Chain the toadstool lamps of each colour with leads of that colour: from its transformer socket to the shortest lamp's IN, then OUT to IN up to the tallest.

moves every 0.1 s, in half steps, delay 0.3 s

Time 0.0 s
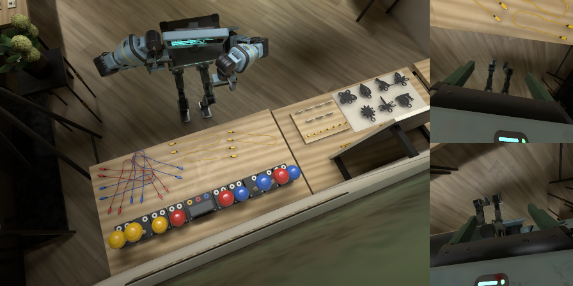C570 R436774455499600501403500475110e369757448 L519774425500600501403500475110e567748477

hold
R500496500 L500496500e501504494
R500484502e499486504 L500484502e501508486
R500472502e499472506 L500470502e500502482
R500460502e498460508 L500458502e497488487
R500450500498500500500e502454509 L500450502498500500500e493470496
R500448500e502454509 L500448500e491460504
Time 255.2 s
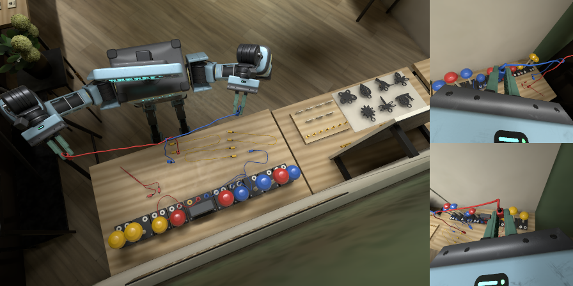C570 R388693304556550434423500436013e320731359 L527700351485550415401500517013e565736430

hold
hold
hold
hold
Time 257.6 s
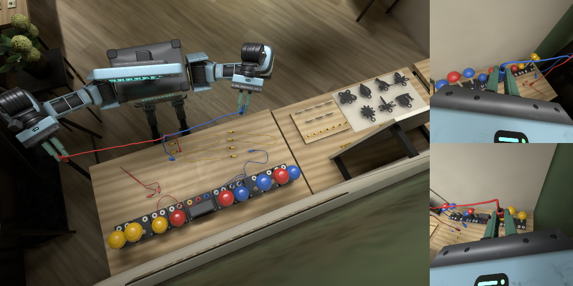C570 R384693303556550434423500436013e319733360 L531700353485550415401500517013e566737432

R489502495 L511500505
R489502495 L511500505
R489502495 L511500505
R487500495 L513498505
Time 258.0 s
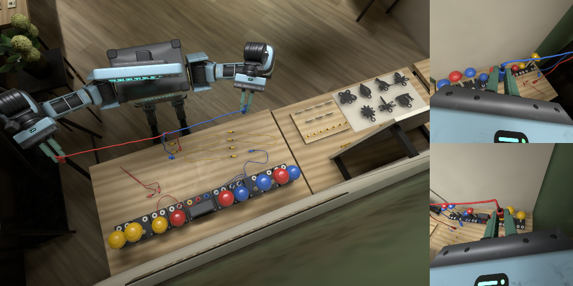C570 R381694302556550434423500436013e318733360 L534700354485550415401500517013e566738433

R457506483 L543498517
R417514470e472518516 L582500534
R421512471e476514515 L576500533
R458504486 L541500518
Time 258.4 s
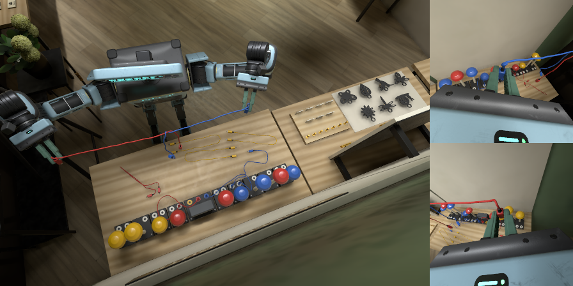C570 R378694301556550434424500436013e317734360 L537700355485550415402500517013e567739434

R483502494 L517500506
R491502496 L510500502
hold
hold
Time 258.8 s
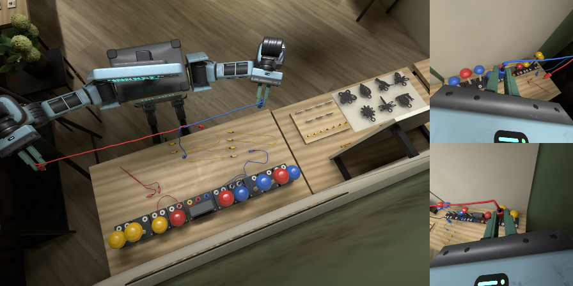C570 R365696296556550434424500435013e313737363 L549700360485550415402500517013e568742439

L500500500
hold
hold
hold
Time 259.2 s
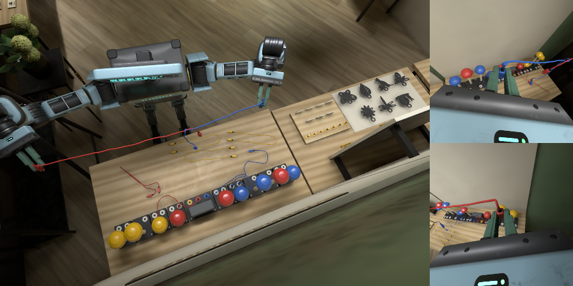C570 R365697295556550434423500436013e313737363 L550700361485550415401500517013e569742439

hold
hold
hold
hold
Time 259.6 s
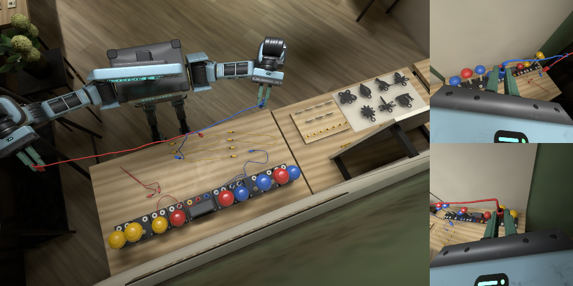C570 R365697295556550434423500436013e313737363 L550700361485550415401500517013e569742439

hold
hold
hold
hold
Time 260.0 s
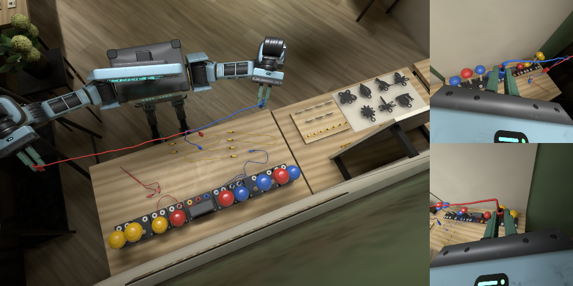C570 R365697295556550434423500436013e313737363 L550700361485550415401500517013e569742439

hold
hold
hold
hold
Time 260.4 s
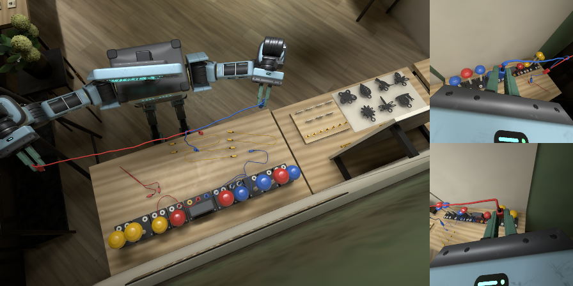C570 R365697295556550434423500436013e313737363 L550700361485550415401500517013e569742439

hold
hold
hold
hold
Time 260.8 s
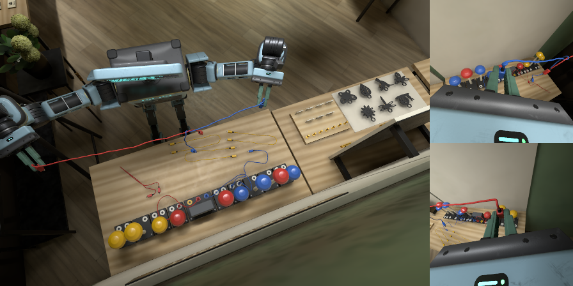C570 R365697295556550434423500436013e313737363 L550700361485550415401500517013e569742439

hold
hold
hold
hold
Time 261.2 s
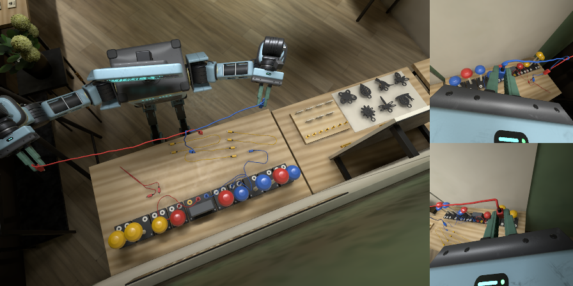C570 R365697295556550434423500436013e313737363 L550700361485550415401500517013e569742439

hold
hold
hold
hold
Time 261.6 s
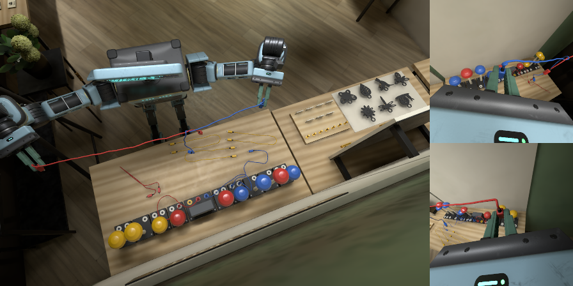C570 R365697295556550434423500436013e313737363 L550700361485550415401500517013e569742439

hold
hold
hold
hold
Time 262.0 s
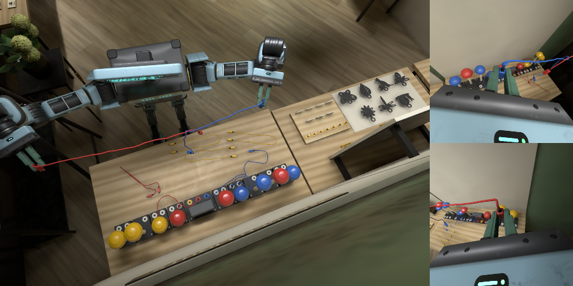C570 R365697295556550434423500436013e313737363 L550700361485550415401500517013e569742439

hold
hold
hold
R496502499 L502500500
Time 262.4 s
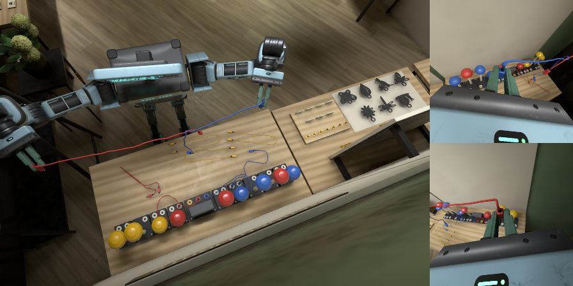C570 R365697295556550434423500436013e313737363 L550700361485550415401500517013e569742439

R492504498502500500500 L507502504
R491504496 L509502504
R491504496 L509502504
R491506496 L509504504
R488506497 L511504505
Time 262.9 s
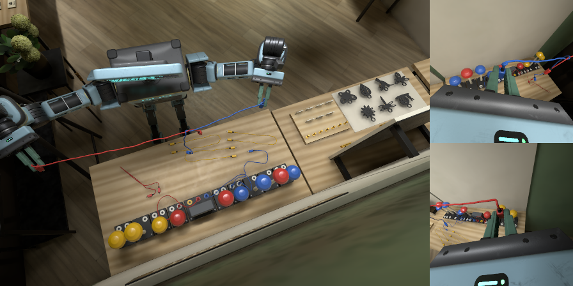C570 R364697295556550434423501436013e312738363 L551700361485550415401500517013e569742439

R488504497 L511504507
R490504498 L509504506
R491506496 L509502504502500500500
R491506496500500502500 L509502504
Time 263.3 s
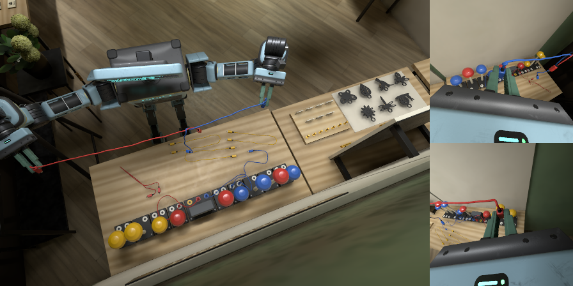C570 R362698294556550434424501436013e312738363 L553701362485550415401500517013e569743440

R489506495 L509502504
R490504498 L511504505
R490504498 L509504504
R491504496502500500500 L509504504
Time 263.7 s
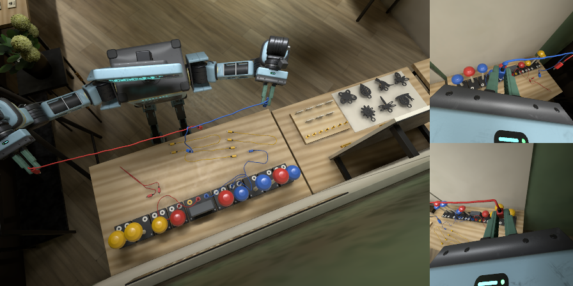C570 R360699293556551434424500435013e311739363 L555701363485551415402500517013e569744441

R491506496 L509502504
R487508495 L515504506502498499500
R455524483501500502500 L544516521504498499500
R421542471505500503500 L576528537504500499500e508518537
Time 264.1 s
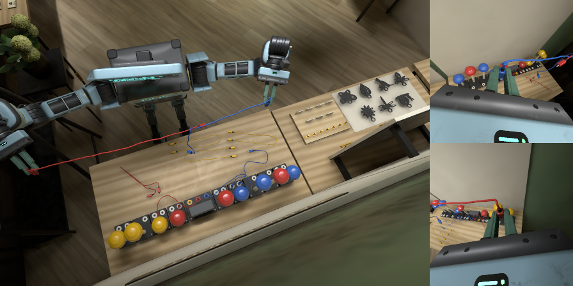C570 R358700293556551434424500435013e311740364 L557702364485551415402500517013e570745442

R434536476 L565524530504500499500
R467518490501502502500 L533510516
R489508495 L511506505
R495504497 L506502501
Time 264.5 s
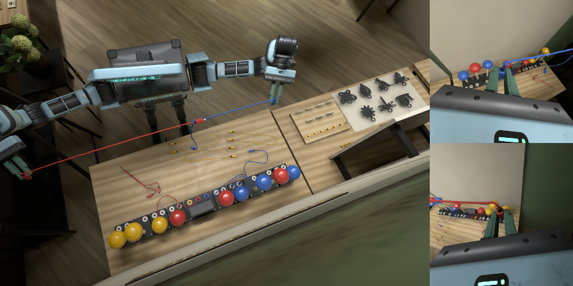C570 R348706289555553436424500435013e308742365 L566705368485553416401500517013e571747446

hold
hold
hold
hold
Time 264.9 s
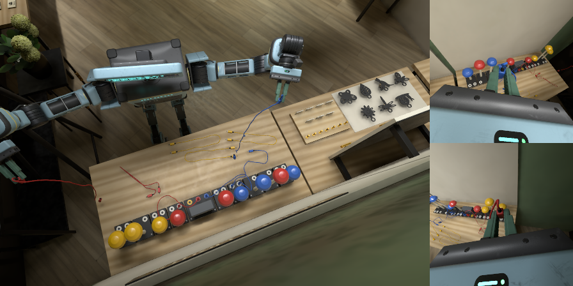C570 R343709287554555436424500436013e307743365 L571707370486554417401500517013e571748448

hold
hold
hold
hold
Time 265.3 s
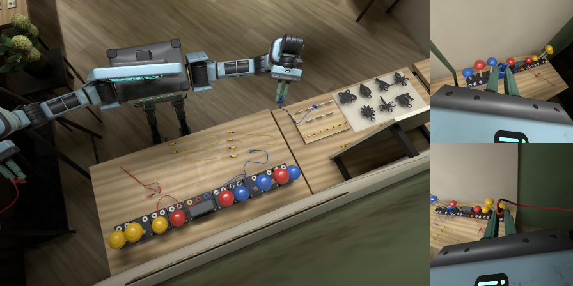C570 R343709287554554436423500436013e307743365 L571707370486554417401500517013e571748448

hold
hold
hold
hold
